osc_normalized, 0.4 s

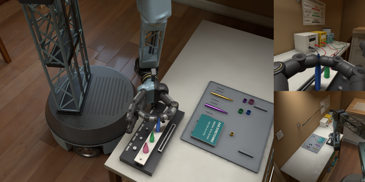R 419 -582 126, 20 -98 7, -98 -20 -3, 0, tips 0 -14 157, 30 95 177, 0 9 159, -30 98 175. Base. Camera 406 -1126 881, -7 66 -75, 100 10 0

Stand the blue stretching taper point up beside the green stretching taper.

[-0.009, 0.027, -0.052, 0.000, 0.000, 0.000, 1.00, 0.000, 0.000, 0.000, 0.000, 0.000, 0.000, 0.000, 0.000, 0.000, 0.000, 0.000, 0.000, 0.000, 0.000, 0.000]
